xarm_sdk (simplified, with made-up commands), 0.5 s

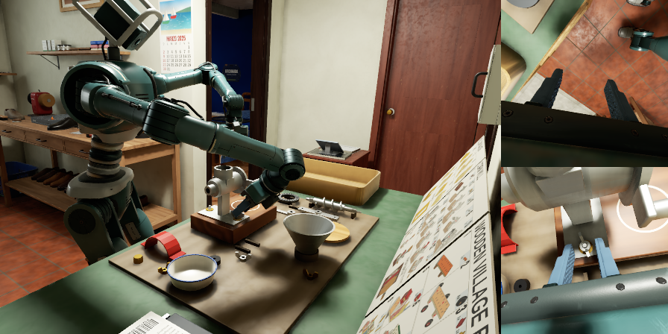R 448 -311 93, -54 41 -73, 60 80 0, 31. L 421 144 134, 0 0 -100, -99 11 0, 62. Base. Camera 427 -1159 450, 5 96 -27, 100 -4 3
right.set_servo_cartesian([447.9, -311.2, 92.9, 179.8, -42.9, 143.4])
right.set_gripper_position(243)
left.set_servo_cartesian([420.8, 143.7, 134.4, 179.9, 0.2, -96.5])
left.set_gripper_position(483)
base.move(0.0, 0.0, 0.0)

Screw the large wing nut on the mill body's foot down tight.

right.set_servo_cartesian([438.3, -304.0, 80.4, 180.0, -43.1, 143.6])
right.set_gripper_position(3)
left.set_servo_cartesian([420.9, 143.7, 134.1, 180.0, 0.2, -96.4])
left.set_gripper_position(487)
base.move(-0.1, -0.1, 0.0)
